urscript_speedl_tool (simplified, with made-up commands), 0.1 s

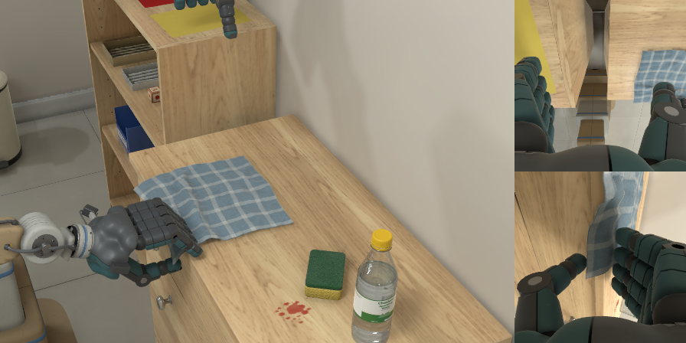R -153 941 1092, 82 43 39, 40 -90 17, 40, tips 0 -34 180, 43 31 183, 14 31 183, -14 31 183, -43 31 183. L -96 652 1548, 0 100 0, 43 0 -91, 156, tips 0 97 180, 43 -93 183, 14 -93 183, -14 -93 183, -43 -93 183. Camera 940, 0 57 82, 100 0 0

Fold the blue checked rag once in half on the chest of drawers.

right: speedl(in_tool([0.000, 0.004, 0.005, 0.00, 0.00, 0.00]), a=5)
right: rq_move(189)
right: set_thumb([0.000, 0.000, 0.000])
right: set_index([0.000, 0.000, 0.000])
right: set_middle([0.000, 0.000, 0.000])
right: set_ring([0.000, 0.000, 0.000])
right: set_little([0.000, 0.000, 0.000])
left: speedl(in_tool([0.000, 0.000, 0.000, 0.00, 0.00, 0.00]), a=5)
left: rq_move(0)
left: set_thumb([0.000, 0.000, 0.000])
left: set_index([0.000, 0.000, 0.000])
left: set_middle([0.000, 0.000, 0.000])
left: set_ring([0.000, 0.000, 0.000])
left: set_little([0.000, 0.000, 0.000])
